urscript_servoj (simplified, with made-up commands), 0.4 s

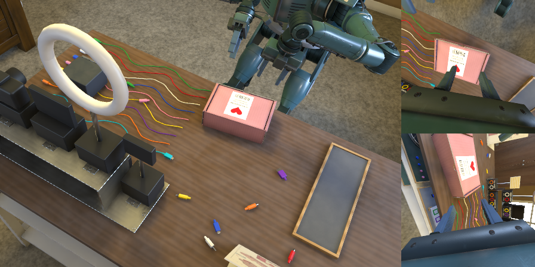R joints 92 27 -83 132 -138 90 -6, 436 -3 155, 78 27 -57, 54 19 82, 60. L joints 102 42 -76 89 -77 100 -110, 499 180 200, 8 -20 -98, -32 92 -21, 53. Torso joints 238. Base. Camera 1335 518 1007, -50 -35 -79, -63 77 6
right: servoj([1.6022, 0.4709, -1.4419, 2.3028, -2.4117, 1.5705, -0.1097])
right: rq_move(117)
left: servoj([1.7799, 0.7249, -1.3306, 1.5464, -1.3478, 1.7436, -1.9162])
left: rq_move(133)
set_torso([0.238])
set_base([0.000, 0.000, 0.0000])

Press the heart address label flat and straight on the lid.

left: servoj([1.7846, 0.7251, -1.3290, 1.5411, -1.3448, 1.7525, -1.9206])
left: rq_move(117)
